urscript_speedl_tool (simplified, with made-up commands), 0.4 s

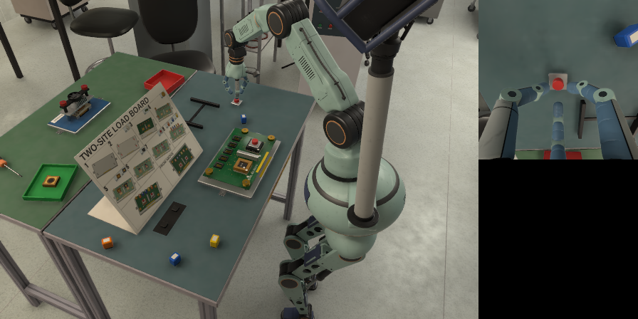R -6 930 1413, 0 100 0, -83 0 -56, 33, tips 0 -24 147, 22 12 146, -21 12 146. Base. Camera 987, 0 68 73, 100 -1 0

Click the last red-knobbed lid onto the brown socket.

speedl(in_tool([0.003, -0.004, 0.047, 0.00, 0.00, 0.00]), a=5)
rq_move(198)
set_thumb([0.000, 0.004, 0.000])
set_index([-0.004, -0.001, 0.000])
set_middle([0.000, 0.000, 0.000])
set_base([0.000, 0.000, 0.000])
